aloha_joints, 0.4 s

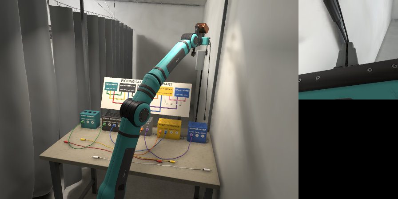R joints 42 15 42 -5 33 4, 701 -579 710, 72 -69 0, 69 72 0, 2. Base. Camera -642 -194 721, 95 -1 -31, 0 -100 3
[0.725, 0.262, 0.741, -0.079, 0.568, 0.068, 0.02, 0.000, 0.000, 0.000]

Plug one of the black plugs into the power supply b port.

[0.767, 0.234, 0.651, -0.007, 0.682, 0.005, 0.00, 0.000, 0.000, 0.000]
